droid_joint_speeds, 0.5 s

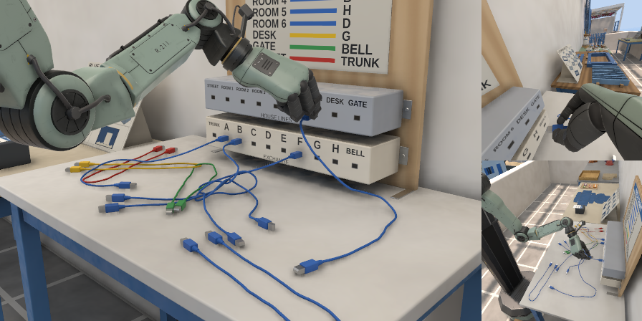R joints -23 21 93 -42 -83 109, 732 118 190, 63 17 -76, 21 -98 -4, 3, tips 20 40 148, 22 69 150, 8 54 76, -13 52 68. Torso joints 757. Base. Camera 96 -609 366, 53 80 -27, 83 -56 -2

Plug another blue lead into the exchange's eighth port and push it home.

[-0.14, 0.40, -0.92, -0.26, -0.14, 0.85, 1.00, 0.000, 0.000, 0.000, 0.000, 0.000, 0.000, 0.000, 0.000, 0.000, 0.000, 0.000, 0.000, 0.000, 0.000, 0.000, 0.000]
